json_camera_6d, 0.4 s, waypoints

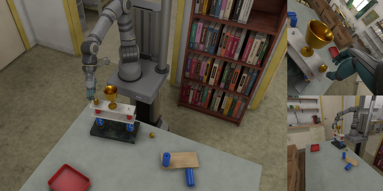R -237 -4 1239, 0 69 73, -8 72 -69, 33, tips 13 16 105, 18 62 105, 4 62 105. Base. Camera 1954, 0 -69 -73
{"arm": {"position": [-0.237, -0.004, 1.239], "rotation": [0.996, 0.063, -0.056, -0.084, 0.722, -0.686], "gripper": 0.033, "thumb": [0.013, 0.016, 0.105], "index": [0.018, 0.062, 0.105], "middle": [0.004, 0.062, 0.105]}, "base": [0.000, 0.000, 0.000]}

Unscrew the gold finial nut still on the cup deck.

{"arm": {"position": [-0.227, 0.028, 1.270], "rotation": [0.894, 0.327, -0.308, -0.449, 0.652, -0.611], "gripper": 0.033, "thumb": [0.013, 0.016, 0.105], "index": [0.018, 0.062, 0.105], "middle": [0.004, 0.062, 0.105]}, "base": [0.000, 0.000, 0.000]}
